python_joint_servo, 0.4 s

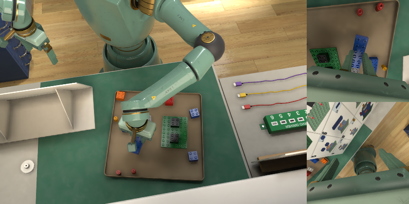R joints 133 13 -100 94 -95 103 -134, 475 -5 217, 0 0 -100, 0 -100 0, 110. L joints 127 67 -120 95 125 -93 63, 525 426 76, 2 -1 -100, 17 -98 1, 24. Torso joints 199. Base. Camera 791 671 978, -40 -27 -88, -52 86 -2
right.servo_j([2.318, 0.220, -1.739, 1.638, -1.660, 1.801, -2.346])
right.gripper.move(0.110)
left.servo_j([2.215, 1.176, -2.101, 1.661, 2.188, -1.629, 1.096])
left.gripper.move(0.024)
torso.move(0.199)
base.move(0.000, 0.000, 0.000)

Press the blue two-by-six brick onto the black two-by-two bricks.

left.servo_j([2.324, 1.466, -2.111, 1.820, 2.174, -1.811, 1.292])
left.gripper.move(0.000)
